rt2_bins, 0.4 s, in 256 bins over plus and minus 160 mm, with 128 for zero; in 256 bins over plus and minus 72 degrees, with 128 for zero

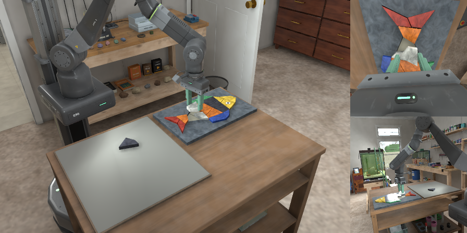R 536 286 66, 0 0 -100, -100 -7 0, 49. Base. Camera 1300 -426 719, -65 52 -56, 64 77 -3

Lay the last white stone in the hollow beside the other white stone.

0 118 145 119 128 128 152 164 128 128 128
